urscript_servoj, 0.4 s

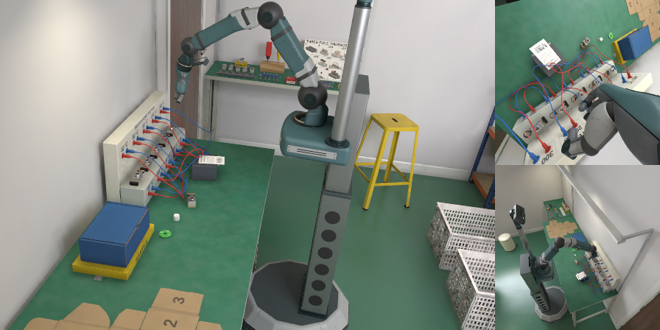R joints 5 30 93 42 -112, 635 -84 1141, 38 -59 -71, -6 75 -66, 24, tips 16 20 107, 16 74 108, 6 44 74. Torso joints 769. Base. Camera -4 1718 1824, 15 -87 -47, -97 -21 8
servoj([0.0824, 0.5200, 1.6251, 0.7249, -1.9490])
rq_move(191)
set_thumb([0.016, 0.020, 0.107])
set_index([0.016, 0.074, 0.108])
set_middle([0.006, 0.044, 0.074])
set_torso([0.769])
set_base([0.000, 0.000, 0.0000])

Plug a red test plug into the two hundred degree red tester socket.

halt
